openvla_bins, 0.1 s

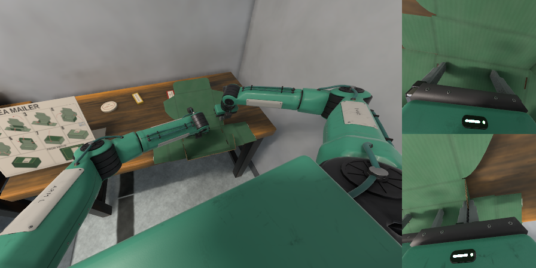R 119 -88 818, -7 39 92, 96 -21 16, 3. L -31 -2 821, -11 23 97, 97 -20 15, 110. Base. Head -24 52. Camera 1445, 0 -61 -79

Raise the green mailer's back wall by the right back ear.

129 131 126 141 125 131 8 128 128 128 128 128 128 255 128 128 128 128 128
